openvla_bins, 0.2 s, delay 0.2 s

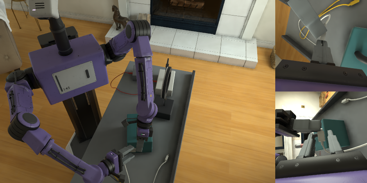R -33 283 1046, 70 -29 66, 3 93 37, 36. L 7 268 1055, -16 92 36, 0 -37 93, 3. Base. Camera 1140, -2 -66 -75

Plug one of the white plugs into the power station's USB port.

128 128 128 128 128 128 0 128 128 128 128 128 128 0 128 128 128
